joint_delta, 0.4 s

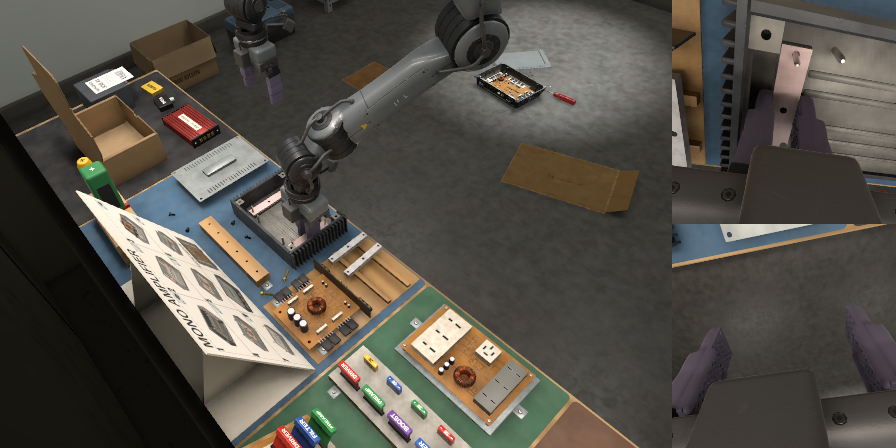R joints -53 12 -12 124 8 -70 9, 110 -220 172, 0 0 -100, 0 -100 0, 94. L joints -16 2 -28 78 10 -62 19, 248 91 26, 0 -2 -100, 1 -100 2, 19. Torso joints 767. Base. Camera 645 706 868, -40 -53 -75, -74 66 -7

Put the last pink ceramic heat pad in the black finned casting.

L500500500499500502500515
